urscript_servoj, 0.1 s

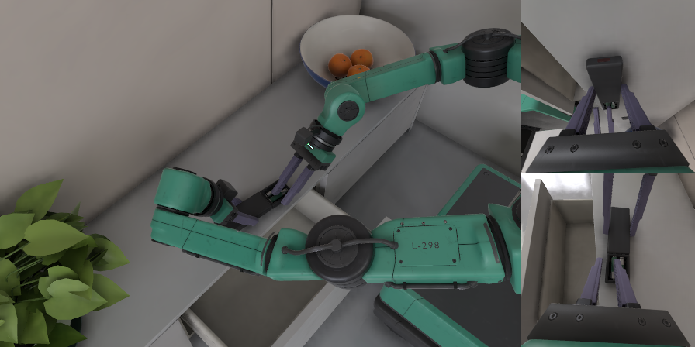R joints 69 1 -90 51 -80 42 -42, 480 213 290, 11 65 -76, 99 -17 0, 21. L joints 62 41 -58 26 -82 93 59, 514 294 281, -8 -52 -85, 99 -16 0, 47. Torso joints 184. Camera 154 607 1069, 41 -42 -81, -73 -68 -2
servoj([1.1962, 0.0117, -1.5738, 0.8973, -1.3979, 0.7332, -0.7328]) # right
rq_move(187) # right
servoj([1.0898, 0.7195, -1.0160, 0.4507, -1.4382, 1.6211, 1.0354]) # left
rq_move(105) # left
set_torso([0.184])

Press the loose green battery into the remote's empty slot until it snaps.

servoj([1.2068, 0.0237, -1.5855, 0.9359, -1.4160, 0.7251, -0.6899]) # right
rq_move(186) # right
servoj([1.0920, 0.7186, -1.0180, 0.4487, -1.4395, 1.6266, 1.0283]) # left
rq_move(137) # left
